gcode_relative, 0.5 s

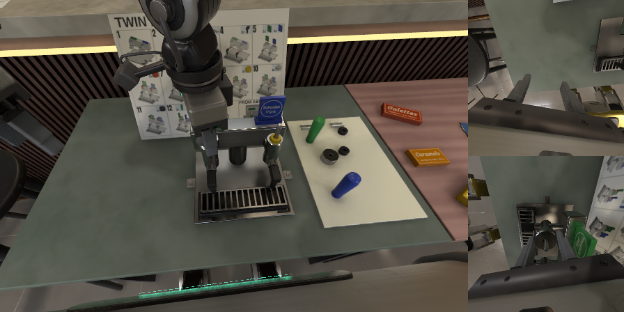R 339 17 162, 0 0 -100, 97 24 0, 41. L 321 274 210, 0 0 -100, -35 -94 0, 59. Base. Head -6 55. Camera 112 -8 427, 57 -6 -82, -10 -99 0

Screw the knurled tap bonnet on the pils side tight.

T1 G91 G1 X0.5 Y-0.3 Z-1.2 A0.1 B0.0 C-0.2 S50.8
